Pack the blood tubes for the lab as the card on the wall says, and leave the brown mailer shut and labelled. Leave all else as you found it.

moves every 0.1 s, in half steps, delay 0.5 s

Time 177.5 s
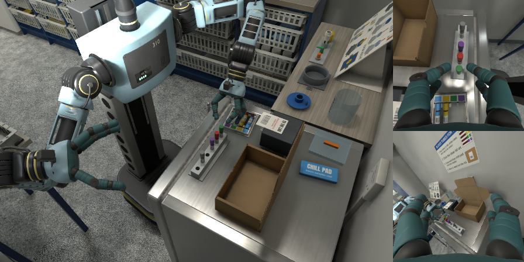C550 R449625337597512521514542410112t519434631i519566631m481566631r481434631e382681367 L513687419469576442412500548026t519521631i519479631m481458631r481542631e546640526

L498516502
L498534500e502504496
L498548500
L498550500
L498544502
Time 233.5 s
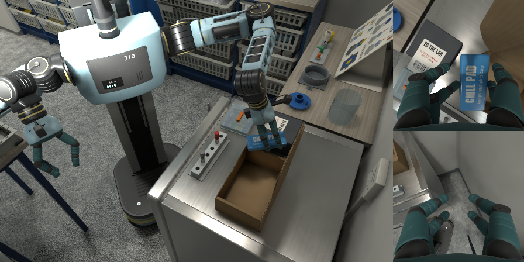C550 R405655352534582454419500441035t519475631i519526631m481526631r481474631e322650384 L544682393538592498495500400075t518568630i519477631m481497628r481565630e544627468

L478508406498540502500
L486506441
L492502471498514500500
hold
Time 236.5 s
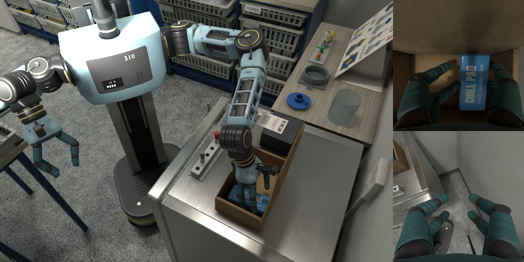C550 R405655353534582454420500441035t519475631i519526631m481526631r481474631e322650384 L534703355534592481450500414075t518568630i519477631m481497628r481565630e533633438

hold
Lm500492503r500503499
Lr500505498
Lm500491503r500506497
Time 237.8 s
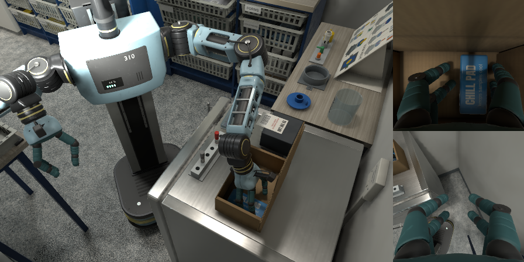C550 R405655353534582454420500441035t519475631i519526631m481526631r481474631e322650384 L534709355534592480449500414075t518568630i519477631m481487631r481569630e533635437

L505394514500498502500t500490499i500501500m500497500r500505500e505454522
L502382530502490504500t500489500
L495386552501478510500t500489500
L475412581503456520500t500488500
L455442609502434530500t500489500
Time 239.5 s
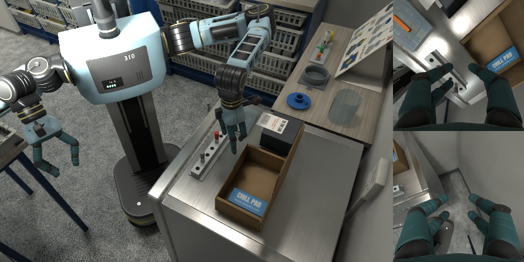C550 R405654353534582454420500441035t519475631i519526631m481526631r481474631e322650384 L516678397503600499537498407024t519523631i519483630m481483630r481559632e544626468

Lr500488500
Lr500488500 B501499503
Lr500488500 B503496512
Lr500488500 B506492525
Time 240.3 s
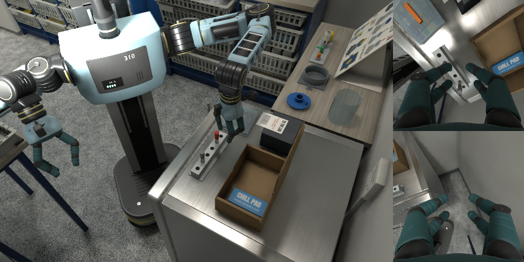C550 R406654352534582454420500440035t519475631i519526631m481526631r481474631e323650382 L515678399500600500542500409024t519520631i519481631m481481631r481535631e544627470

Lt500501500 B518477575
B520476579
B520476580
B519476579
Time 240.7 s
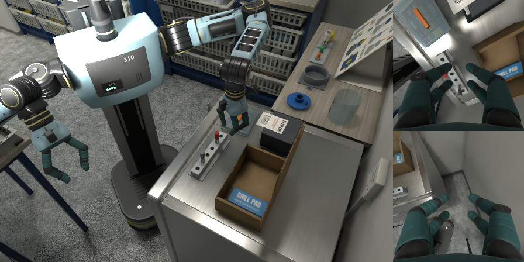C550 R417654346540582458428500431035t519475631i519526631m481526631r481474631e332650364 L520678405500600500552500415021t519519631i519482631m481482631r481525631e539627481

B518478575
B517480569
B515482561
B512485551
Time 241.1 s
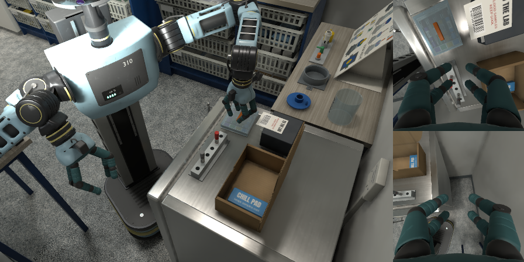C550 R438654338548582468444500417035t519475631i519526631m481526631r481474631e352650337 L526678418500600500569500428024t519520631i519480631m481480631r481520631e529627496

B508488538
B505492525
hold
hold
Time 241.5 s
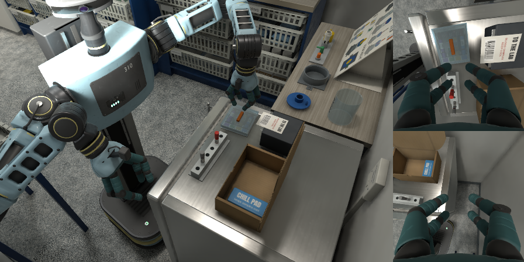C550 R463655335554582480464500407035t519475631i519526631m481526631r481474631e376650317 L530678433500600500584500446024t519520631i519480631m481480631r481520631e516627509

hold
hold
hold
hold
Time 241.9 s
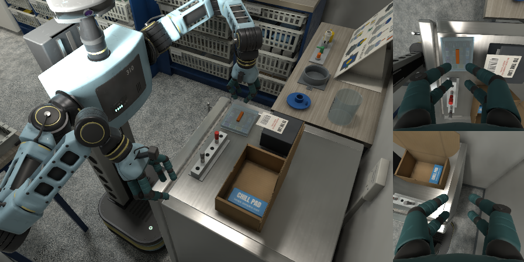C550 R471655336555582484472500404035t519475631i519526631m481526631r481474631e386650310 L530678439500600500588500453024t519520631i519480631m481480631r481520631e511627513

hold
hold
L498516502
L498534502500498500500
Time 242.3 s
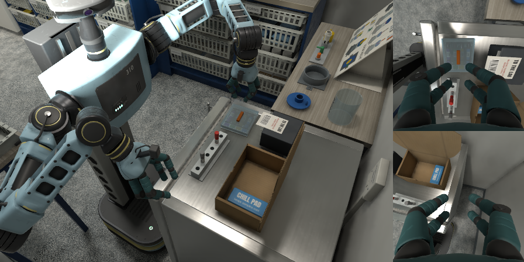C550 R471654336555582484472500404035t519475631i519526631m481526631r481474631e385650311 L530678439500600500588500453024t519520631i519480631m481480631r481520631e511627513

L496558504
L496570504
L496568506500498500500
L496556506
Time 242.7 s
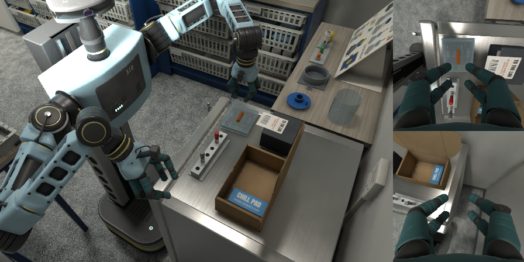C550 R471654336555582484472500404035t519475631i519526631m481526631r481474631e385650310 L530679439500600500588500452024t519520631i519480631m481480631r481520631e511627513

L498536504498498498500
L498518502
hold
hold
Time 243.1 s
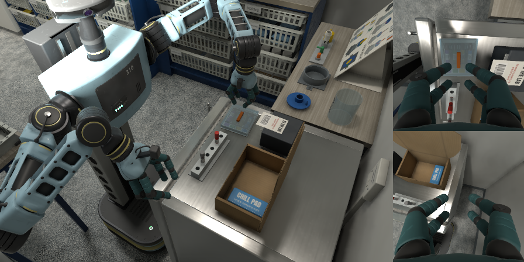C550 R471654336555582484472500404035t519475631i519526631m481526631r481474631e385650310 L530689439499600500588501453024t519520631i519480631m481480631r481520631e512630513

hold
L498520500
L498540500
L500556500
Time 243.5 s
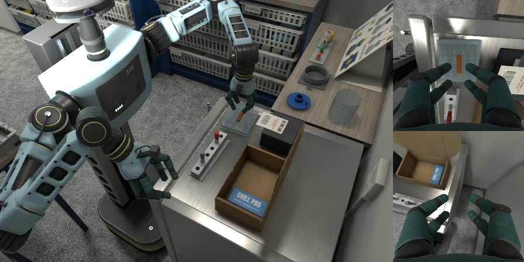C550 R471654336555582484472500404035t519475631i519526631m481526631r481474631e385650310 L530693439500600500589500454024t519520631i519480631m481480631r481520631e512632514

L500560500
L500552500500500500500
L498542502e505502492
L498524502e502498494
hold
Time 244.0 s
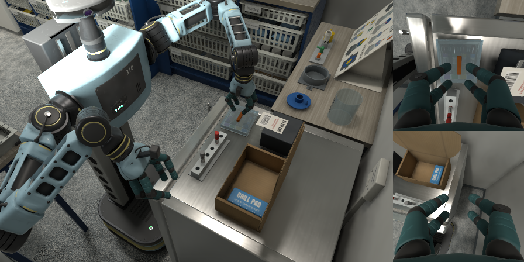C550 R471654336555582484472500404035t519475631i519526631m481526631r481474631e385650310 L530697439500600500589500454024t519520631i519480631m481480631r481520631e512633513

hold
hold
Lt500496500i500504500m500504500r500495500
hold
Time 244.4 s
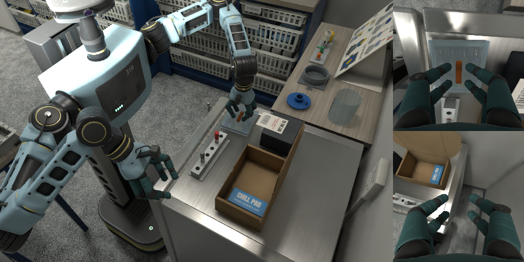C550 R471655336555582484472500404035t519475631i519526631m481526631r481474631e386650310 L530705439500600500589500454024t519520631i519480631m481480631r481520631e513634512

Lt500496500m500504500
Lt500496500i500504500m500504500r500495500
Lt500496500i500504500m500504500r500495500
Lt500496500i500504500m500504500r500494499
Lt500496500i500504500m500499500r500494499
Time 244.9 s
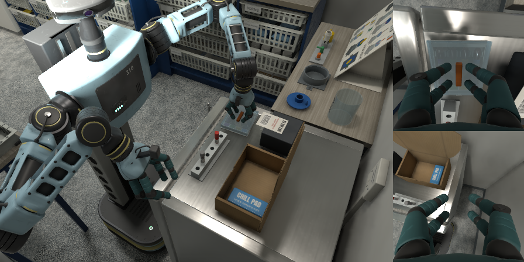C550 R471654336555582484472500404035t519475631i519526631m481526631r481474631e386650310 L530706439500600500589500454021t519518631i519481631m481481631r481519631e513634512

L498504502t500496500i500499500m500499500r500493499
Lt500501500i500499500r500495500
Lr500496500
Lt500497499i500506498m500506498r500496498
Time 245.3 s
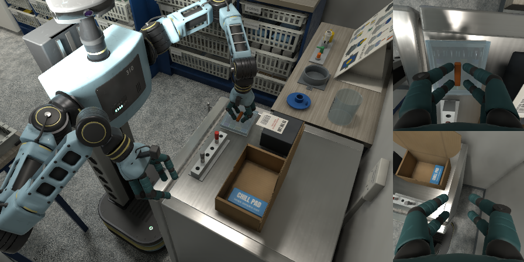C550 R471655336555582484472500404035t519475631i519526631m481526631r481474631e386650310 L530706439500600499589499454012t519513631i519485631m481485631r481517632e513634512

Lt500490496i500515494m500515494r500487494
Lt500484493i500523489m500523489r500479489
Lt500484493i500523489m500523489r500478488
R504500500500498500500 L498498502t500485493
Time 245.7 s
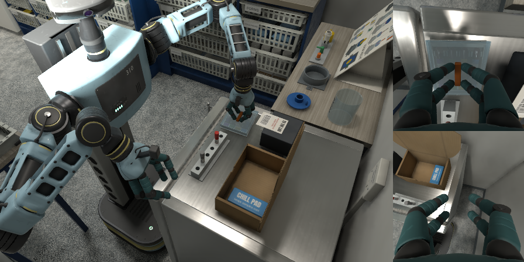C550 R471654336555582484472500404035t519475631i519526631m481526631r481474631e386650310 L530706439500600500589500454010t519512631i519485631m481485631r481511631e513634512

R525506490500488498500 L498478502
R554514477500474496500 L498454502
R591522460500458494500 L500426502
R620530448501444490500 L498408498
R640536437501434488500 L495402486500492500500
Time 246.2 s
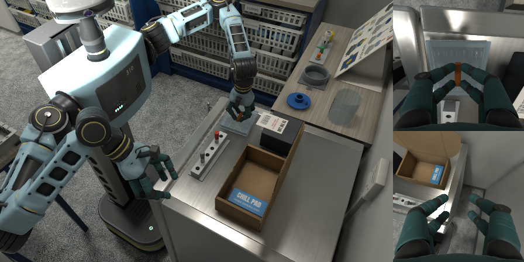C550 R471655336555582484472500404035t519475631i519526631m481526631r481474631e386650310 L530706439500600500589500454006t519510630i519488630m481487630r481510630e513634512

R651540434501430486500 L492402465502480500500
R653540432499430486500 L489414429502456498500
R648540435499432486500 L489430393502434498500e525438391
R626534446499442488500 L497452366502414496500
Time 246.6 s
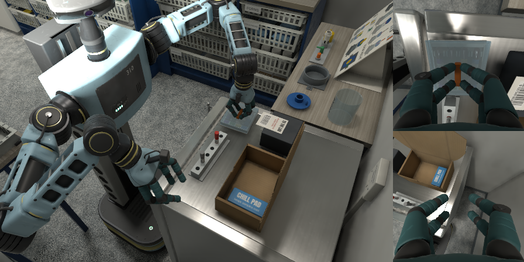C550 R480657332558581493487501401035t519475631i519526631m481526631r481474631e391654311 L530699439500600500589500454006t519510630i519488630m481488630r481510630e512632513

R597526460499456490500 L508470352500400496500
R558516476499472492500 L520490349500394496500
R529506490 L528502349498392498500
L530512352496396498500
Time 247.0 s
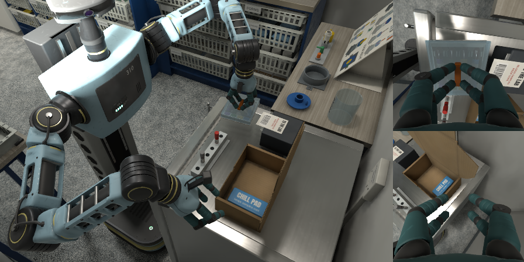C550 R505663323560578518525502403035t519475631i519526631m481526631r481474631e408659313 L529684433501600501594500467006t519510630i519488630m481488630r481510630e514626505

L532516352494400498500
L528516353494408498500
L523512359494416498500
L514506381496432498500
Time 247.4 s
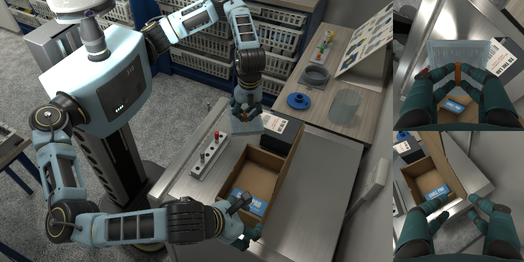C550 R521667317558575533549501413035t519475631i519526631m481526631r481474631e421657318 L532680406501600504596498527006t519510630i519488630m481488630r481510630e517619480

L506502410496450500500
L502500446496470498500
hold
hold
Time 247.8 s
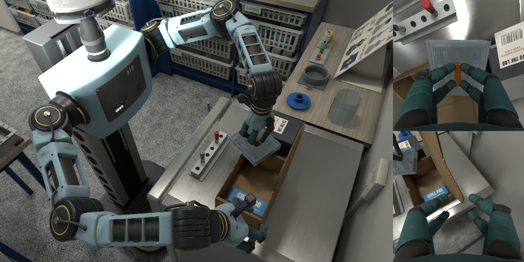C550 R521667316558574533549500413035t519475631i519526631m481526631r481474631e421657318 L537682383500600502569498572006t519510630i519488630m481488630r481510630e514623455

hold
hold
hold
hold
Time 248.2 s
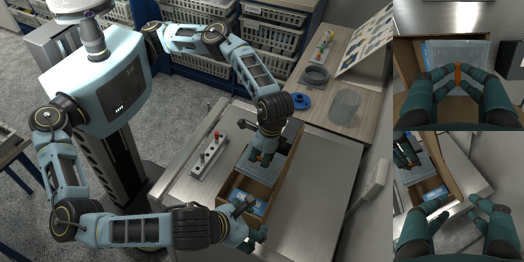C550 R521667316558574533549500413035t519475631i519526631m481526631r481474631e421657318 L538683371499600501552499586006t519510630i519488630m481488630r481510630e507627440

hold
hold
R500498506 L500498506
hold
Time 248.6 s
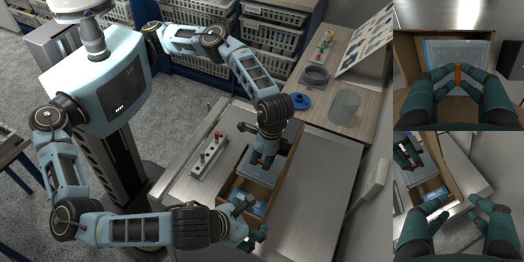C550 R521667316558574533549500413035t519475631i519526631m481526631r481474631e421657318 L539683370500600501551499586006t519510630i519488630m481488630r481510630e507627440

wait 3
R496496504 L500520506500500502500
R496494504 L499544508498500502500
L501570508
L500582506
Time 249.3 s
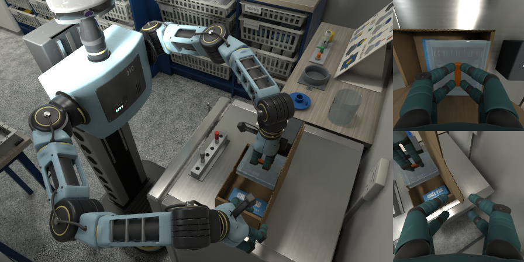C550 R521667317558574533549500413035t519475631i519526631m481526631r481474631e421657318 L539683370500600501551499586006t519510630i519488630m481488630r481510630e507627441

L500582506
R498498502 L498578504
L498564504
L498548504
L498528504
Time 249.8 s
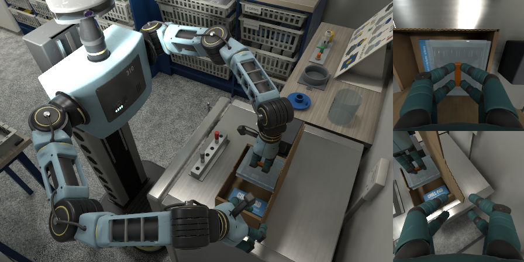C550 R521667317558574533549500413035t519475631i519526631m481526631r481474631e421657318 L539690371499600500551500586006t519510630i519488630m481488630r481510630e509631442

hold
hold
hold
Lt500489495i500518492m500516493r500484493
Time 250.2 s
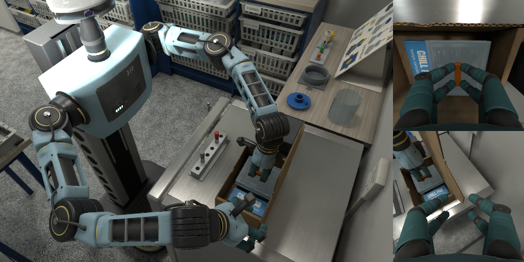C550 R521667317558574533549500413035t519475631i519526631m481526631r481474631e421657318 L539703371499600500551500586006t519510630i519488630m481488630r481510630e510636441

Lt500496499i500506498m500506498r500494498
Lt500501500i500499500m500499500r500501500
Lt500503500i500497500m500497500r500503500
Lt500505500i500495500m500495500r500505500
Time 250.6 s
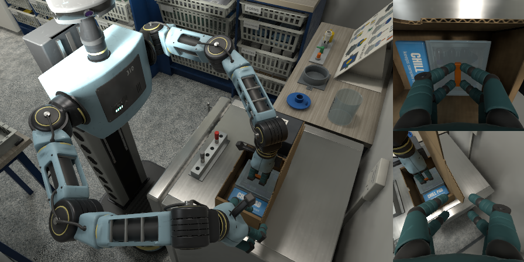C550 R521666317558574533549500413035t519475631i519526631m481526631r481474631e421657318 L539705371499600500551500586008t519510631i519487631m481487631r481510630e510637441

Lt500515500i500487500m500487500r500515500
Lt500513500i500489500r500517500
Lt500511500i500492500r500515500
Lt500504500m500498500r500511500
Lt500501500r500502500
L498494504i500502500
L498472504t500494499i500509498m500509498r500489499
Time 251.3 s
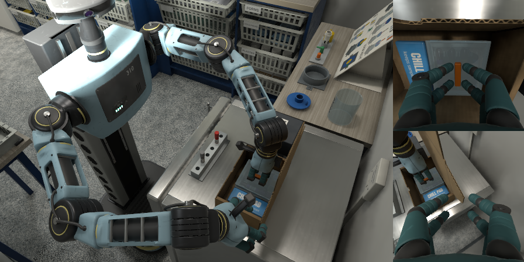C550 R521666317558574533549500413035t519475631i519526631m481526631r481474631e421657318 L539705371499600500551500586024t519520631i519479631m481479631r481518631e510637441

L498442504t500489497i500517495m500516495r500482496
L500408504t500487497i500519494m500519494r500480495
L500388506502506498500t500504501i500494501m500494501r500504501
L501394514505530488500i500487504m500488504
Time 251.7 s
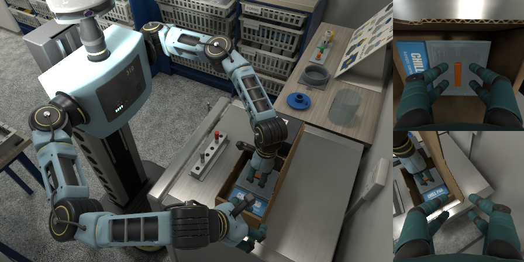C550 R521666317558574533549500413035t519475631i519526631m481526631r481474631e421657318 L539705371499600500551500586036t519526631i519474631m481474631r481529631e510637441

L503412522512556477500i500485504e489440513
L506436532514580465500t500504501
L510450539519592461500
L515462543521596459500
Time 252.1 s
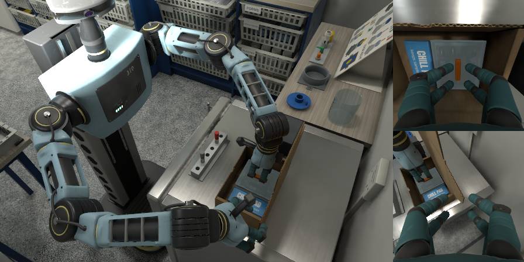C550 R521666317558574533549500413035t519475631i519526631m481526631r481474631e421657318 L539696371499600500551501586010t519516628i519489627m481489627r481513627e510632442

L519466543523598459500
L521470543523600459500
L523470542525600460500
L525472542525600460500
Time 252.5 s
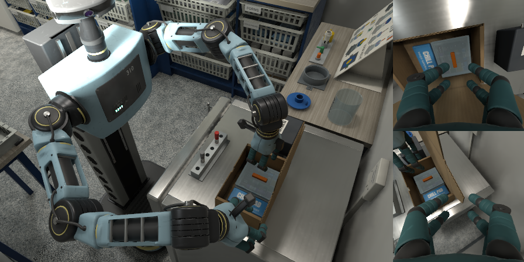C550 R521666316558574533549500413035t519475631i519526631m481526631r481474631e421657318 L540681375516599504578485561034t519525631i519475631m481475631r481525631e509621447

L527474542525600462500
L527476540527600462500
L527478540527600462500e508484587
L530480538527602462500e508492591
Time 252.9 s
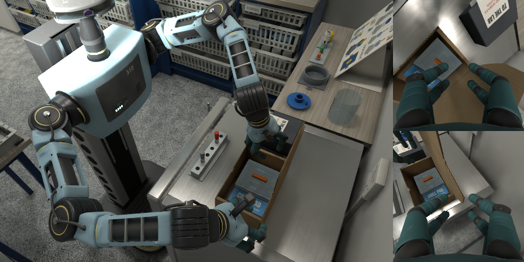C550 R521666317558574533549500413035t519475631i519526631m481526631r481474631e421657318 L544677380537593501592463516035t519526631i519475631m481475631r481525631e510614457

L530482536526602464500e508500595
L530484532526602464500e508512595
L532484530526602464500e506520593
L532486526524602464500e510540591
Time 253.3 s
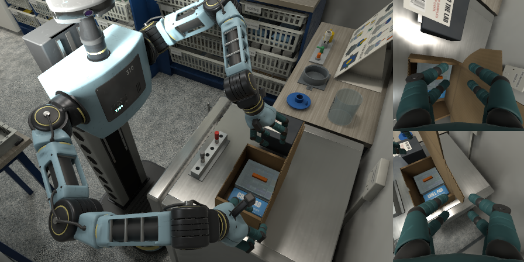C550 R521666317558574533549500413035t519475631i519526631m481526631r481474631e421657318 L549672387554583488575446461035t519526631i519475631m481475631r481526631e512610470

L533486524524604464500e511548583
L531488520524604464500e509550571
L533486518524604464500
L531488514524602464500
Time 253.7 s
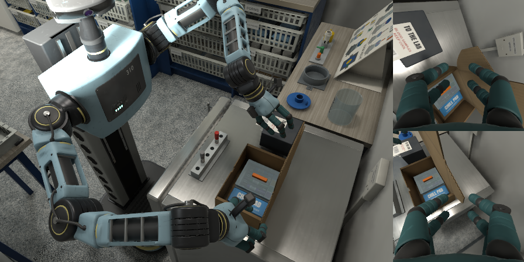C550 R521666317558574533549500413035t519475631i519526631m481526631r481474631e421657318 L554669391557575468529444422035t519526631i519475631m481475631r481526631e513611485

L531488510522602465500
L530490506522604465500
L528492504522604465500
L524492500520604467500
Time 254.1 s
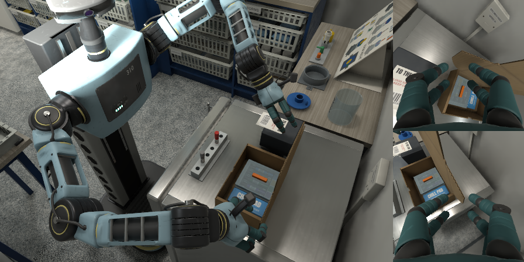C550 R521666317558574533549500413035t519475631i519526631m481526631r481474631e421657318 L559667395544571446463459416035t519526631i519475631m481475631r481526631e514618498

L520494495520600469500
L514494495516582475500
L508496495509560481500
L504496496505538488500
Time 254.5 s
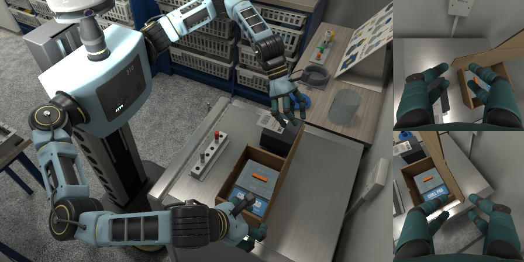C550 R521666317558574533549500413035t519475631i519526631m481526631r481474631e421657318 L564666396526573437422477441035t519526631i519475631m481475631r481526631e516625499

L502498498503524492500
hold
hold
hold
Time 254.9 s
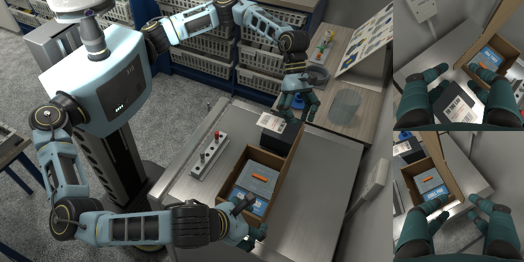C550 R521666317558574533549500413035t519475631i519526631m481526631r481474631e421657318 L567665395505577437401495487035t519526631i519475631m481475631r481526631e519629491

hold
hold
hold
L498498500
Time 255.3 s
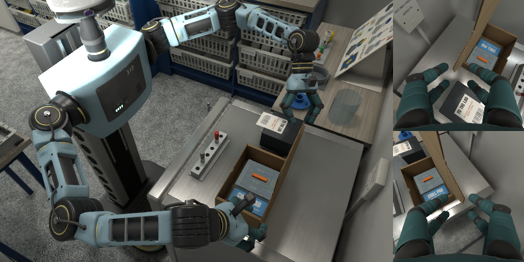C550 R521666317558574533549500413035t519475631i519526631m481526631r481474631e421657318 L567665395499578438400499501035t519526631i519475631m481475631r481526631e520630489

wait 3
R510514507 L497514488502502498500
R521530513 L496528476
R531542518 L494542466
R533544518 L496546464
R531540518 L496544468e504510466
R525534518 L496536472
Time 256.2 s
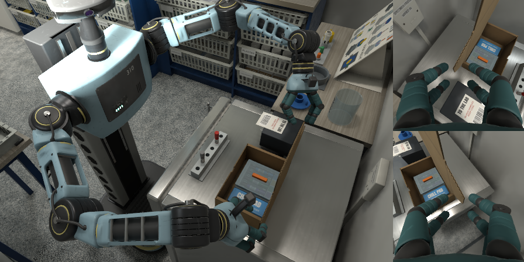C550 R521667317558574533549500413035t519475631i519526631m481526631r481474631e421657318 L568665394499579438400500501035t519526631i519475631m481475631r481526631e520630488

R515522513 L495524482
R507512509
hold
hold
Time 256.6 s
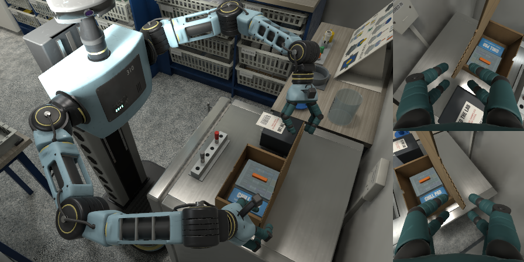C550 R526674320558574533549500413035t519475631i519526631m481526631r481474631e424659320 L567672389499579439400500502035t519526631i519475631m481475631r481526631e521632483

hold
hold
hold
hold
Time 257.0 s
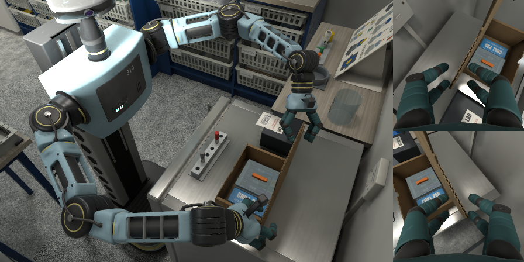C550 R529677321558574533549500413035t519475631i519526631m481526631r481474631e426660321 L567676386499579439400500502035t519526631i519475631m481475631r481526631e521632481

R496498500
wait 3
Rt500505500i500495500m500495500r500505500 Lt500495500i500504500m500506500r500496500
hold
Rt500505500i500495500m500495500r500505500 Lt500495500i500504500r500496500
Rt500505500i500495500m500495500r500505500 Lt500495500i500504500m500506499r500496500
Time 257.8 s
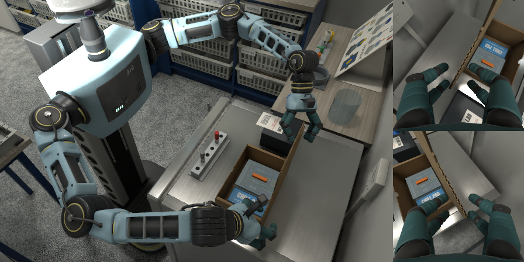C550 R529677321558574533549500413035t519475631i519526631m481526631r481474631e426660321 L567676386499579439400500502035t519526631i519475631m481475631r481526631e521632481

Rt500505500i500495500m500495500r500505500 Lt500495500i500504500m500506500r500496500
Rt500505500i500495500m500495500r500505500 Lt500495500i500504500r500496500
Rt500505500i500495500m500495500r500505500 Lt500495500i500504500m500501500r500496500
Rt500500499i500495500m500499500r500505500 Lt500501500i500504501m500499500r500496501
Rt500499500i500495500r500505500 Li500504500r500496500
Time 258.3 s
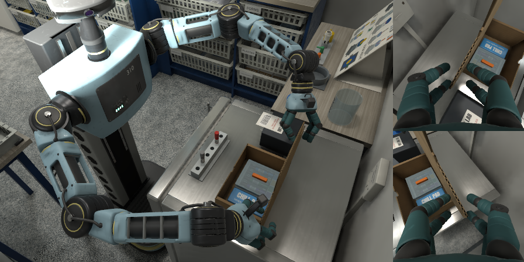C550 R529677321558574533549500413025t519480631i519521631m481521631r481479631e426660321 L567676386499579439400500502026t519521631i519478631m481480631r481522631e521632481

Ri500495500r500505500 Li500505500r500496500
Ri500495500r500505500 Li500505500r500495500
Ri500495500r500505500 Li500505500r500495500
Ri500495500r500505500 Li500505500r500495500
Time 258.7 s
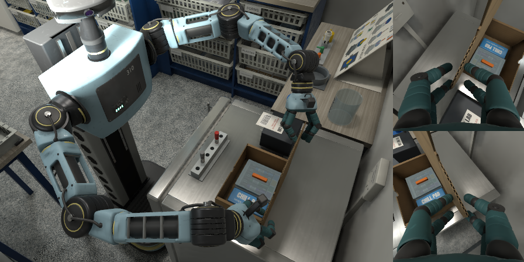C550 R529677321558574533549500413015t519484631i519516631m481517632r481484631e426660321 L567675386499579439400500502017t519516631i519483631m481483632r481518631e521632481

Ri500495500r500505500 Li500505500r500495500
Rt500506498i500494497m500492497r500506497 Li500505500r500495500
Rt500511496i500488493m500484494r500512493 Li500505500r500495500
Rt500515494i500483490m500478491r500517490 Lt500496499i500504498m500506498r500496498
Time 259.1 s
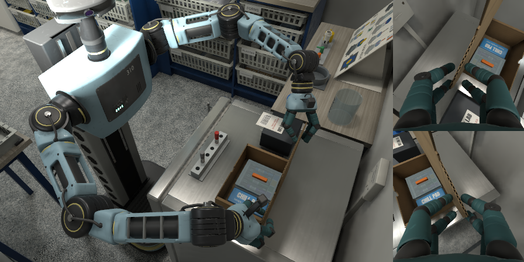C550 R529677321558574533549500413011t519483631i519510631m481517632r481490631e426660321 L567676386499579439400500502015t519518631i519488631m481482632r481513631e521632481

Rt500513495i500486492m500481492r500514492 Lt500491497i500510495m500514495r500490495
Rm500483493 Lt500487495i500516491m500521491r500484491
Lt500488495i500515491r500485491
R496498502500502498500 L496498502500498500500
